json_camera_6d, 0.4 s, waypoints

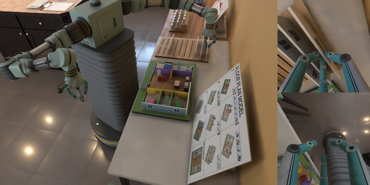R -297 18 1036, 7 71 70, -46 -60 65, 44, tips 0 -30 147, 26 15 147, -26 15 147. L 518 -353 1535, 12 71 69, 95 13 -29, 1, tips 0 10 145, 4 -6 143, -6 -6 143. Base. Camera 928, -8 -71 -70
{"right": {"position": [-0.297, 0.018, 1.036], "rotation": [-0.886, 0.370, -0.279, -0.458, -0.604, 0.652], "gripper": 0.044, "thumb": [0.000, -0.030, 0.147], "index": [0.026, 0.015, 0.147], "middle": [-0.026, 0.015, 0.147]}, "left": {"position": [0.518, -0.353, 1.535], "rotation": [0.298, -0.687, 0.663, 0.948, 0.129, -0.292], "gripper": 0.001, "thumb": [0.000, 0.010, 0.145], "index": [0.004, -0.006, 0.143], "middle": [-0.006, -0.006, 0.143]}, "base": [0.000, 0.000, 0.000]}

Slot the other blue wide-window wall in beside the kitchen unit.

{"right": {"position": [-0.297, 0.018, 1.036], "rotation": [-0.886, 0.370, -0.279, -0.458, -0.604, 0.652], "gripper": 0.044, "thumb": [0.000, -0.030, 0.147], "index": [0.025, 0.015, 0.147], "middle": [-0.026, 0.015, 0.147]}, "left": {"position": [0.518, -0.357, 1.531], "rotation": [0.297, -0.687, 0.663, 0.948, 0.129, -0.292], "gripper": 0.022, "thumb": [0.000, -0.013, 0.129], "index": [-0.020, 0.011, 0.121], "middle": [0.018, 0.010, 0.122]}, "base": [0.000, 0.000, 0.000]}
